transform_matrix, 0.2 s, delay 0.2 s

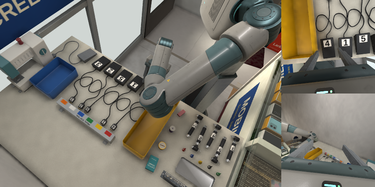R 659 -155 527, 3 99 -13, 99 -4 -14, 128. L 374 135 82, 18 23 -96, 78 -62 0, 83. Camera 553 672 966, -11 -47 -87, -99 11 6
right matrix: 0.143 0.989 0.026 0.659 0.129 -0.045 0.991 -0.155 0.981 -0.138 -0.134 0.527; gripper: 0.128
left matrix: 0.596 0.782 0.180 0.374 0.747 -0.623 0.232 0.135 0.294 -0.004 -0.956 0.082; gripper: 0.083

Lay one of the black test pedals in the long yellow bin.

right matrix: 0.142 0.990 0.026 0.659 0.130 -0.045 0.991 -0.154 0.981 -0.137 -0.135 0.528
left matrix: 0.599 0.781 0.178 0.372 0.747 -0.625 0.226 0.135 0.288 -0.003 -0.958 0.036
